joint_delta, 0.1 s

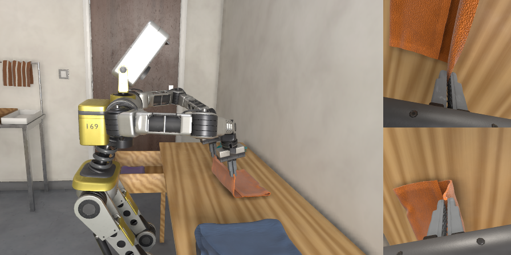R joints 96 26 -106 91 -95 70 -31, 508 -88 883, 20 3 -98, -97 -13 -20, 4. L joints 92 40 -101 104 78 -77 -15, 473 157 883, 20 3 -98, -97 -14 -20, 4. Torso joints 378. Base. Camera 171 -1209 1363, 13 96 -24, 99 -12 5

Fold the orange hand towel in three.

R497495501485500498494496 L498496501488498504493496 B500500500
